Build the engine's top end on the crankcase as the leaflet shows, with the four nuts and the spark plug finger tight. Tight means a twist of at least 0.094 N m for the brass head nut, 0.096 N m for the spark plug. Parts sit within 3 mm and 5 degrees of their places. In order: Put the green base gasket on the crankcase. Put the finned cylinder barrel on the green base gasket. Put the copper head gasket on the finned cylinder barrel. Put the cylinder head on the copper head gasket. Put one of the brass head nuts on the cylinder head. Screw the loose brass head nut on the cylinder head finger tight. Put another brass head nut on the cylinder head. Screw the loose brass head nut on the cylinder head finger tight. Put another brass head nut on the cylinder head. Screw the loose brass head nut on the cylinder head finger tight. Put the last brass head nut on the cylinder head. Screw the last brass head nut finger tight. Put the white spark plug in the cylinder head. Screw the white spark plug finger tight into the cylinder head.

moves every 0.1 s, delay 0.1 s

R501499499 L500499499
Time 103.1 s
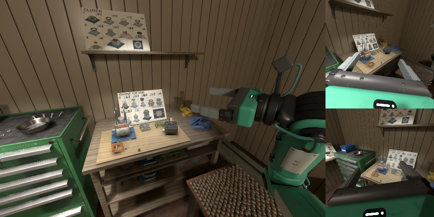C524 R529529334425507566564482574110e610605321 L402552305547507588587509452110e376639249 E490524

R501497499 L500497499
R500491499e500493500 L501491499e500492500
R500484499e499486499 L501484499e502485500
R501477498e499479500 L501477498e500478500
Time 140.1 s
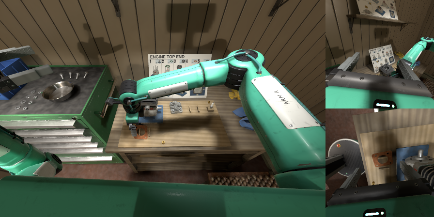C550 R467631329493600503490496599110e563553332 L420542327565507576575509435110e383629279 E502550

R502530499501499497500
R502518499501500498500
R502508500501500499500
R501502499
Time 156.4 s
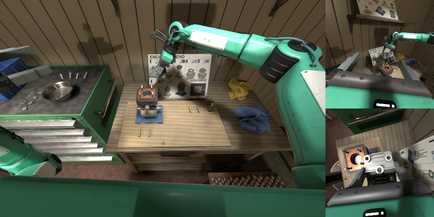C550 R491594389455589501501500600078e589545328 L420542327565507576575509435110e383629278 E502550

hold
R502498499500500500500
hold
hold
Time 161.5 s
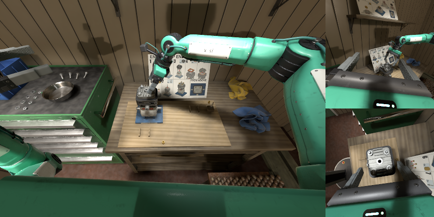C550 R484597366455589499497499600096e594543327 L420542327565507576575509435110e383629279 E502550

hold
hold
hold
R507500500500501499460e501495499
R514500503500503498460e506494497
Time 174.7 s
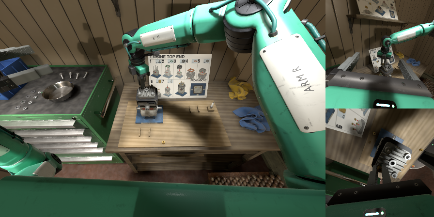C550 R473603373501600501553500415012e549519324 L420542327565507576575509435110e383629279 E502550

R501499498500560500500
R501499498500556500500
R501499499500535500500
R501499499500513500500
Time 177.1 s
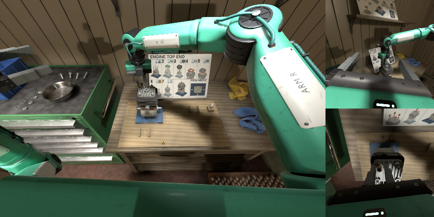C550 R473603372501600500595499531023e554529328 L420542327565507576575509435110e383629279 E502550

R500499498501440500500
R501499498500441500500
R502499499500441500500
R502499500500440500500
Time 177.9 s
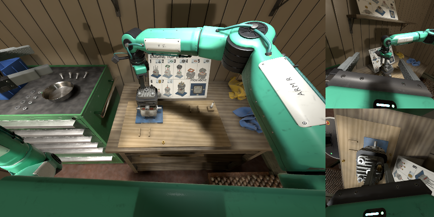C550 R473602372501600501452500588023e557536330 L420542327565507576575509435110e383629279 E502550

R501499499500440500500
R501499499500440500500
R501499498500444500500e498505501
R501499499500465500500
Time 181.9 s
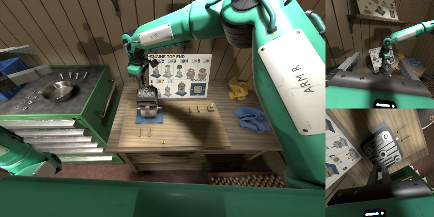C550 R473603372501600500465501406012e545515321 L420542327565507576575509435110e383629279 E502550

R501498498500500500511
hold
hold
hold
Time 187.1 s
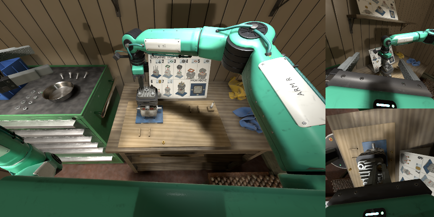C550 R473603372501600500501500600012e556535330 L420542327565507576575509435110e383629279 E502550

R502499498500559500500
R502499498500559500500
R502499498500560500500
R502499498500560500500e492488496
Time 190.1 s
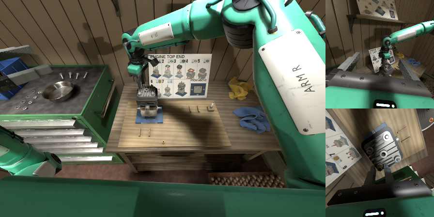C550 R473603372501600500468501405023e546516321 L420542327565507576575509435110e383629279 E502550

R501499498500449500500
R501499499500444500500
R502499499500443500500
R501499499500442500500
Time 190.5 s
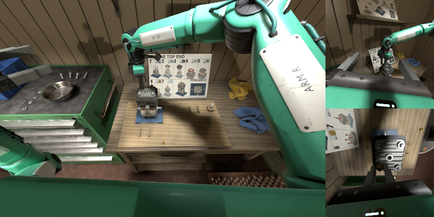C550 R473603372501600500530500405023e549520324 L420542327565507576575509435110e383629279 E502550

R501499498500443500500
R501499498500443500500
R501499499500443501500
R501499499500443501500e503511504
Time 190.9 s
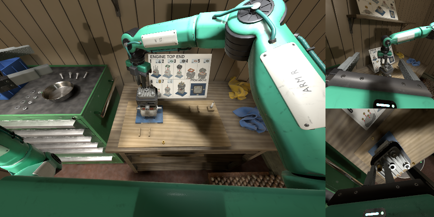C550 R473603372502600500591499459023e552525326 L420542327565507576575509435110e383629279 E502550

R501499499500443500500
R501499498501443500500
R501499499500443500500
R502499499500442500500
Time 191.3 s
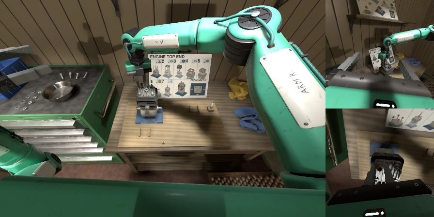C550 R473603372501600500591499540023e554529328 L420542327565507576575509435110e383629279 E502550

R501499499500442500500
R501499499500443500500
R501499499500443500500
R501499498500443500500e500508502
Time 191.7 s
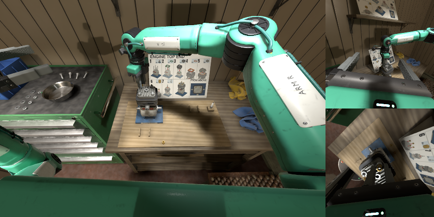C550 R473602372502600501531499595023e555534329 L420542327565507576575509435110e383629279 E502550

R501499499500443500500
R501499499500443500500
R502500499500455500500
R501499499500477500500
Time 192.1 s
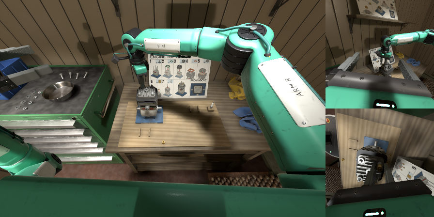C550 R473603372501600501450500587023e556537330 L420542327565507576575509435110e383629279 E502550

hold
hold
R501499498
R501499498500500500477
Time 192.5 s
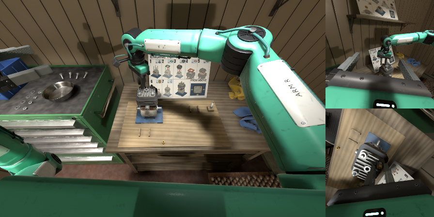C550 R473602372501600501434500575023e557538330 L420542327565507576575509435110e383629279 E502550

hold
hold
hold
R501499499500513501500
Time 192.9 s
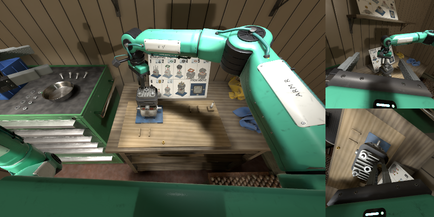C550 R473603372502600501434500575012e557538330 L420542327565507576575509435110e383629279 E502550

R501499499500534501500
R501499499500550500500e496493498
R501499499500555500500
R501499499500556500500
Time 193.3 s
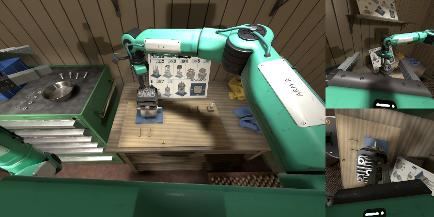C550 R473603372501600500470500595012e556537330 L420542327565507576575509435110e383629279 E502550

R501499499500556500500
R501499499500556500500
R501499499500556500500e495492497
R501499499500556500500
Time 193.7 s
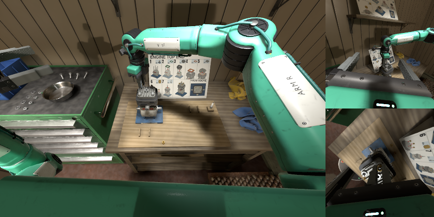C550 R473603372501600500549499587012e555534329 L420542327565507576575509435110e383629278 E502550

R501499499500556500500
R501499499500556500500
R501499499500556500500
R501499499500556500500e492489496
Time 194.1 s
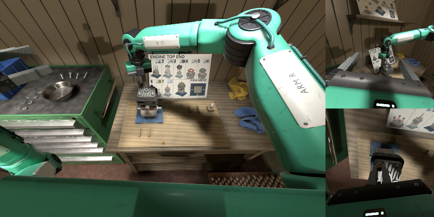C550 R473603372501600500597499523012e554529328 L420542327565507576575509435110e383629279 E502550

R501499499500556500500
R501499499500551499500
R501499499500543499500
R501499499500530500500
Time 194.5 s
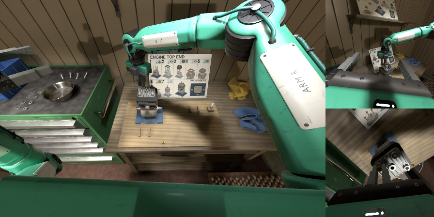C550 R473603372501600500585499448012e552525326 L420542327565507576575509435110e383629279 E502550

R501499499500515500500
hold
hold
R501499499500501500510
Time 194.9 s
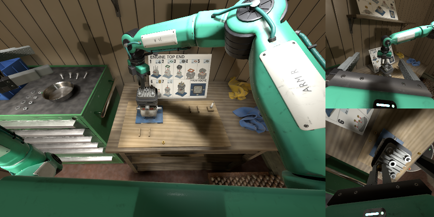C550 R473603372501600500569499427012e551523326 L420542327565507576575509435110e383629279 E502550

hold
hold
hold
hold
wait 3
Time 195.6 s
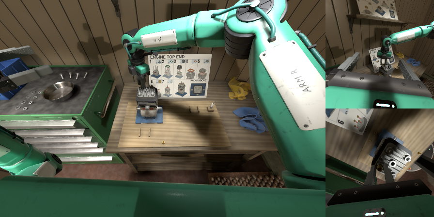C550 R473603372501600500568499427022e551523325 L420542327565507576575509435110e383629278 E502550

R502499498
hold
hold
R501500499
hold
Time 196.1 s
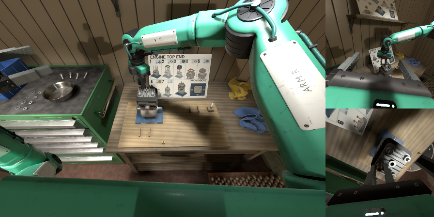C550 R473603372501600500568499427022e551523325 L420542327565507576575509435110e383629278 E502550

R501499499501500500508
R501496499
R502492500
R506490504499498501500
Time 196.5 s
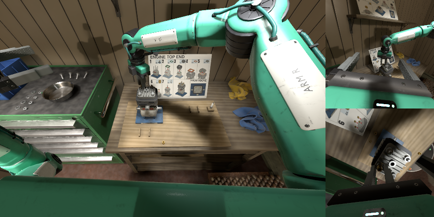C550 R473603372501600501568500427022e551523325 L420542327565507576575509435110e383629278 E502550

R512489510499496501500
R520491519499494501500
R526493526499492501500
R529498531499490501500
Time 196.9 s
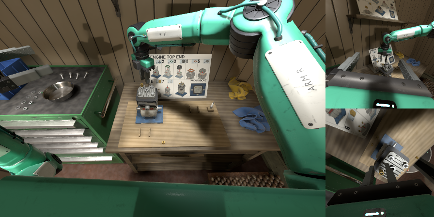C550 R479599379500600499573499432030e554523326 L420542327565507576575509435110e383629279 E502550

R529504531499489501500
R524515525499489501500
R518524517498489502500
R510536509498489501500
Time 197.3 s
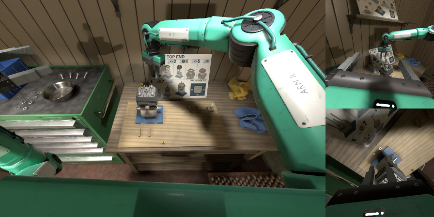C550 R489603391499600496583499444030e558530328 L420542327565507576575509435110e383629278 E502550

R505544503499489501500
R501549499499489501500
R501549498499489501500
R501550498499489501500
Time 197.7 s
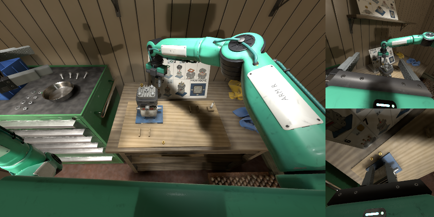C550 R491622393498600493591499458030e557543331 L420542327565507576575509435110e383629278 E502550

R502548498499489501500
R502544498498490501500
R501538498499491501500
R500527498500494500500
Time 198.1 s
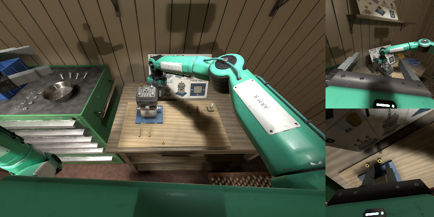C550 R491641392498599489596499473030e554557332 L420542327565507576575509435110e383629278 E502550

R501516499500496500500
R501506499
hold
hold
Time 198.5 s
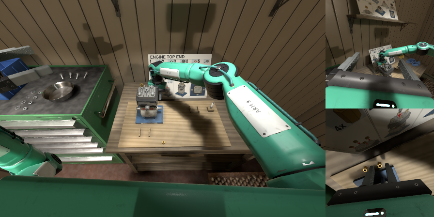C550 R491648392498599489598499478030e551563331 L420542327565507576575509435110e383629278 E502550

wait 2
R501500498
R500502497
R500506496500501500500
R499509495
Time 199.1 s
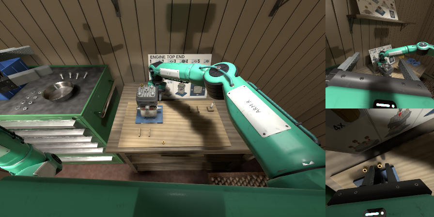C550 R490649392498599489598499478030e551564331 L420542327565507576575509435110e383629278 E502550

R499512494
R499515494
R500515495
R500513497
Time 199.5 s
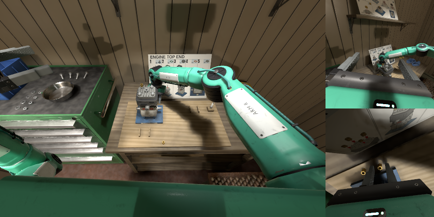C550 R490655390498599489597499477030e551567331 L420542327565507576575509435110e383629278 E502550

R501508498
R501504498
hold
hold
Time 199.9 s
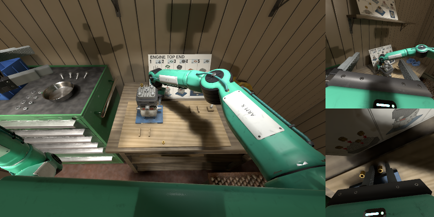C550 R489658390498599489597500477030e550569331 L420542327565507576575509435110e383629279 E502550

R502502499500501500470
hold
hold
hold
hold
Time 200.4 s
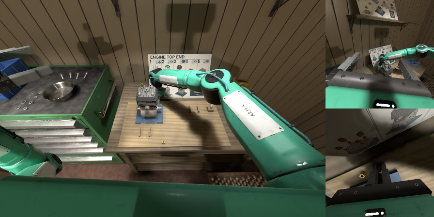C550 R489657390498599489597500476012e550569331 L420542328565507576575509435110e383629279 E502550

hold
R501499499
R502494499
R502487501
R502479502
R503473502e499484502
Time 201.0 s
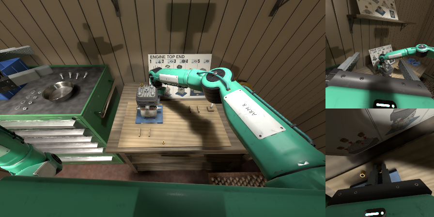C550 R490655390498599489597499476012e551568331 L420542327565507576575509435110e383629278 E502550

R503470502500501500500
R502467502500505500500
R500463500500511500500
R499458498500519500500
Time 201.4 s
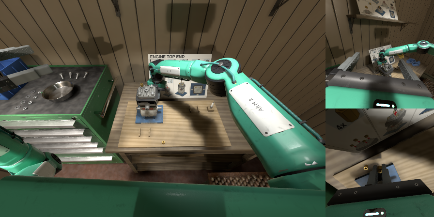C550 R490644392498599490596499473012e552559331 L420542327565507576575509435110e383629279 E502550

R498454496500527501500
R496451494499533501500
R496449493499536500500
R495449493500537500500
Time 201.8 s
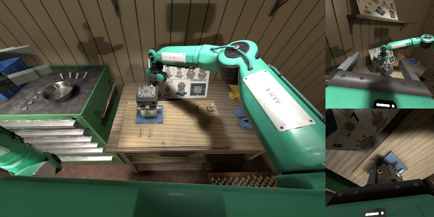C550 R489625391494599491580500440012e558546331 L420542327565507576575509435110e383629279 E502550

R495449493500538500500
R494453490499538500500
R491459487499537500500
R488470483500533500500e495470490
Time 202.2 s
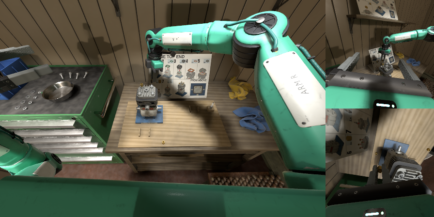C550 R487605388491600496537500407012e561530328 L420542327565507576575509435110e383629279 E502550

R487480481500529500500e493475491
R489490483500521500500e493484494
R492496488500513501500e494492497
R496500493500506501500
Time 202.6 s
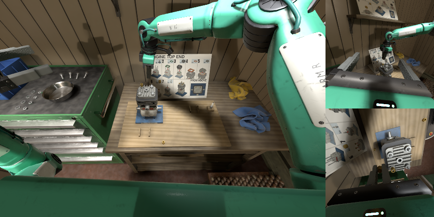C550 R482596381490600501496501400012e560518325 L420542327565507576575509435110e383629279 E502550

hold
hold
hold
R503499494
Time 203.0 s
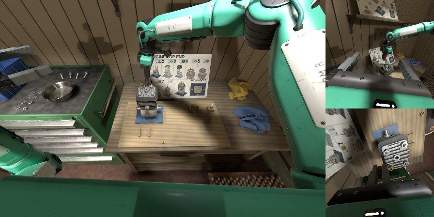C550 R480596380490599501490500400012e559517324 L420542327565507576575509435110e383629278 E502550

R505499488
R509499480
R512500472
R514502466
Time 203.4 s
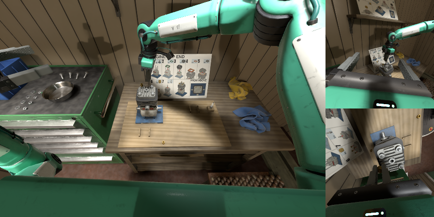C550 R483596374490599502490501400012e562514323 L420542327565507576575509435110e383629278 E502550

R514503464
R512504470
R509506478
R506508487
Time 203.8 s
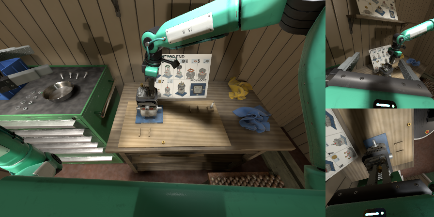C550 R488598361490599502490501400012e570508319 L420542327565507576575509435110e383629279 E502550

R503509494
R501508498
R501506499
R501504499
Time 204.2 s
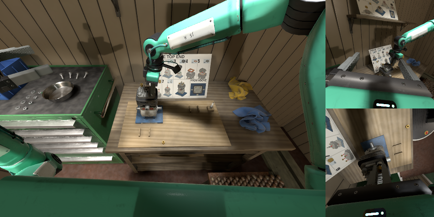C550 R489602359490599501490501400012e571508319 L420542328565507576575509435110e383629279 E502550

R501503498
hold
hold
R501501499500500500513
hold
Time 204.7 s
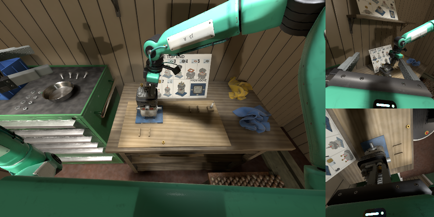C550 R489603359490599502490501400012e571508320 L420542327565507576575509435110e383629279 E502550

R501500499
hold
R501498499500497500500
R501498499500493499500
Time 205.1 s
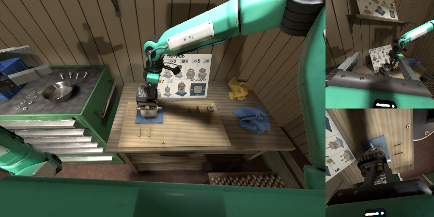C550 R489603359490599501491500400025e571508320 L420542327565507576575509435110e383629279 E502550

R501498499500485499500
R500498499500475499500
R501498499501464499500
R501499499501455499500
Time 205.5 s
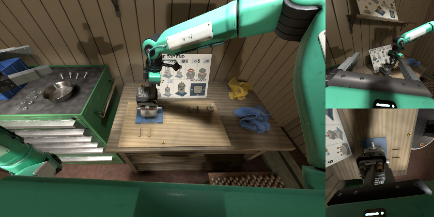C550 R488603359492600498519500402025e571511321 L420542327565507576575509435110e383629279 E502550

R501499500501451498500
R500500499501449498500
R500499499501448499500
R500499499501448500500
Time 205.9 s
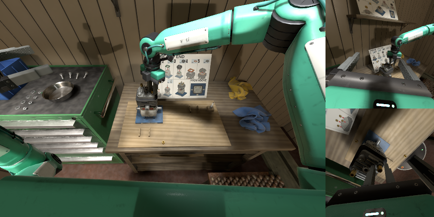C550 R488603359497600495579499439025e572519324 L420542327565507576575509435110e383629279 E502550

R501499499501449500500
R501500498501449500500
R500499499502449500500e496508503
R500500499502449500500
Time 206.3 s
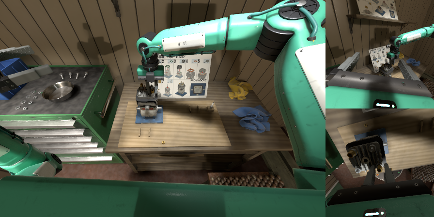C550 R488603359502600494600499510025e572525327 L420542327565507576575509435110e383629279 E502550

R501499498501448500500
R501499498500448501500
R501499499500449501500
R501499499501449501500
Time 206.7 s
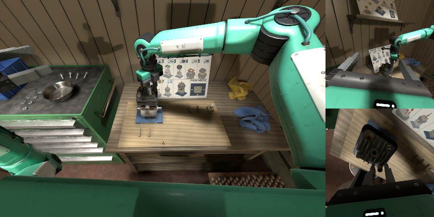C550 R488603359504600497566499575025e572529328 L420542327565507576575509435110e383629279 E502550

R501499498501449501500e502507502
R501500498500449501500
R501500499500448501500
R501499499500448501500
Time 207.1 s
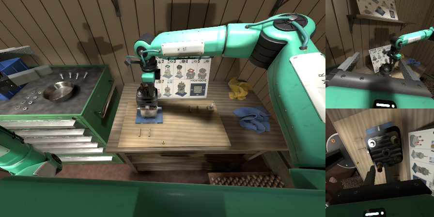C550 R488603359504600501497500600025e574532329 L420542327565507576575509435110e383629279 E502550

R501499499500449501500
R501499499500449501500
R501500498499449500500e502507501
R501499498499449500500
